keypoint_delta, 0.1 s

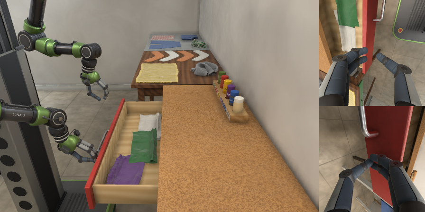R -290 628 771, 76 64 -3, 64 -77 -3, 0, tips 0 -5 144, 12 3 146, -12 3 146. L -305 486 1082, 38 93 -2, -93 38 4, 19, tips 0 19 145, 12 -17 146, -12 -17 146. Base. Camera 1369, -1 45 89, 100 2 0

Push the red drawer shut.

R511509500505494499504493499t500501500i500499500m500498500 L500500500t500501500i500500500m500500500 B500500500
